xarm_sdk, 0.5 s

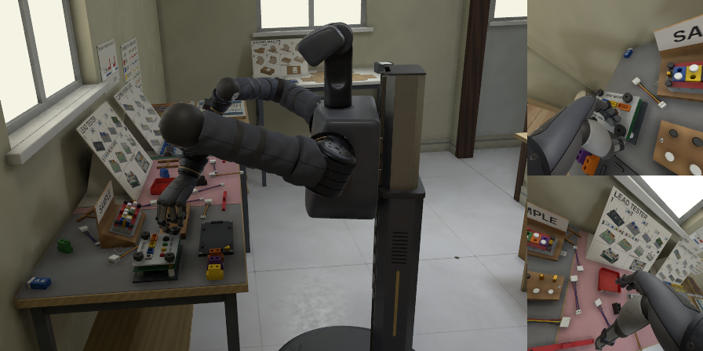R 489 -227 172, 0 0 -100, 97 -26 0, 96, tips 15 -12 123, 21 106 124, 4 106 125, -13 107 122, -28 104 102. L 472 135 74, 0 0 -100, -47 -88 0, 28, tips 15 -25 124, 23 -68 125, 6 -68 125, -10 -40 66, -22 -39 59. Base. Camera 35 1300 659, 15 -92 -35, -99 -15 -4
right.set_servo_cartesian([488.8, -226.7, 172.0, -179.9, -0.2, 74.8])
right.set_gripper_position(850)
right.move_thumb(14.9, -12.0, 123.1)
right.move_index(21.1, 105.7, 124.2)
right.move_middle(4.0, 106.3, 125.3)
right.move_ring(-12.5, 106.7, 121.6)
right.move_little(-28.2, 104.4, 102.2)
left.set_servo_cartesian([472.4, 135.2, 73.8, 180.0, 0.0, -27.9])
left.set_gripper_position(245)
left.move_thumb(14.9, -25.5, 124.3)
left.move_index(23.3, -68.3, 125.3)
left.move_middle(6.4, -68.0, 124.9)
left.move_ring(-9.8, -40.4, 66.3)
left.move_little(-21.7, -38.9, 59.3)
base.move(0.0, 0.0, 0.0)

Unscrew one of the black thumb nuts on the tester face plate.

right.set_servo_cartesian([488.8, -226.3, 172.3, -179.9, -0.2, 74.8])
left.set_servo_cartesian([471.7, 134.8, 71.0, 179.9, 0.3, -91.1])
left.set_gripper_position(167)
left.move_thumb(14.9, -30.5, 124.3)
left.move_index(23.3, -64.3, 125.2)
left.move_middle(6.4, -64.0, 124.9)
left.move_ring(-9.9, -40.5, 65.6)
left.move_little(-21.4, -38.8, 59.2)
